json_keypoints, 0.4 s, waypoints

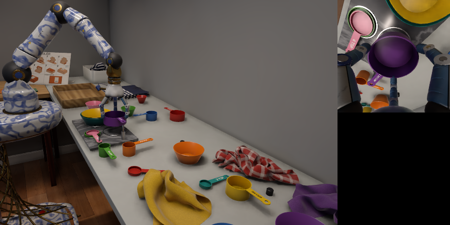R 437 -200 108, -2 -1 -100, 99 15 -2, 105, tips 0 -61 147, 51 30 147, -53 30 147. Base. Camera 74 -1265 503, 50 80 -33, 85 -52 4
{"arm": {"points": [438.9, -199.6, 228.0, 375.2, -209.8, 109.1, 498.4, -190.8, 106.9], "thumb": [0.0, -60.7, 146.9], "index": [50.6, 30.2, 146.6], "middle": [-53.4, 30.5, 146.9]}, "base": [0.0, 0.0, 0.000]}

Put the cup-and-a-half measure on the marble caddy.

{"arm": {"points": [437.7, -199.2, 197.7, 381.5, -208.3, 78.7, 490.0, -191.6, 76.8], "thumb": [0.0, -53.2, 147.5], "index": [36.9, 24.4, 146.6], "middle": [-39.7, 25.1, 147.0]}, "base": [0.0, -0.2, 0.000]}
